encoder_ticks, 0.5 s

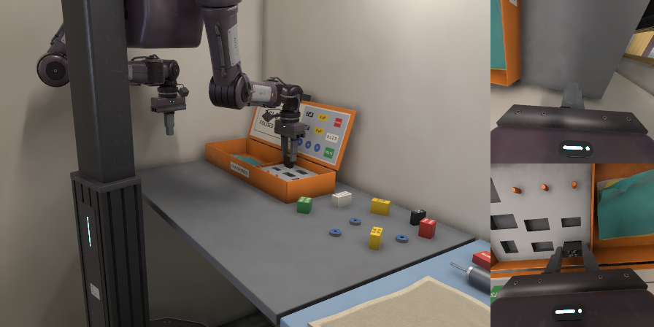R joints 14 -8 -17 71 36 -84 -4, 507 -103 878, 1 -1 -100, 24 97 0, 37. L joints -37 13 -15 130 38 -91 67, 256 222 951, 0 0 -100, -100 9 0, 0. Torso joints 912. Base. Camera -625 -993 1278, 69 67 -29, 70 -72 1
2202,1958,1855,2851,2457,1097,2007,37,1622,2198,1878,3531,2475,1015,2814,0,912,0,0,2048

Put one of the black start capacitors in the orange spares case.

2203,1954,1860,2839,2454,1107,2010,35,1622,2197,1878,3531,2475,1014,2814,3,912,0,0,2048
